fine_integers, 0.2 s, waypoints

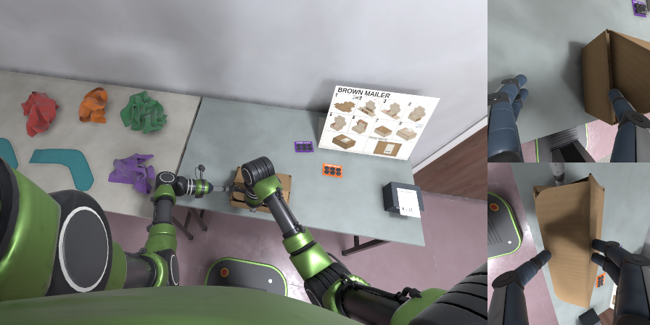R 411 18 938, 40 -1 -92, 92 -1 40, 59, tips 0 -35 145, 12 41 146, -12 41 146. L 449 186 843, 43 -39 -81, -15 -92 36, 124, tips 0 71 146, 12 -70 146, -12 -70 147. Base. Camera 91 10 1785, 46 8 -88, 17 -99 0
41078,1817,93813,20069,19793,4036,5934,0,-3548,14465,1151,4106,14556,-1152,4087,14581,44913,18582,84332,26658,-914,6565,12399,0,7101,14553,1151,-7002,14648,-1151,-7014,14662,0,0,0

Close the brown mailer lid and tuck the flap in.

42739,1910,92960,19893,19499,4428,4355,0,-1813,14064,1151,3171,14521,-1151,3008,14539,44788,18536,83298,27209,-1055,6546,10873,0,5155,15061,1152,-6995,14655,-1151,-6958,14627,-3,-5,1
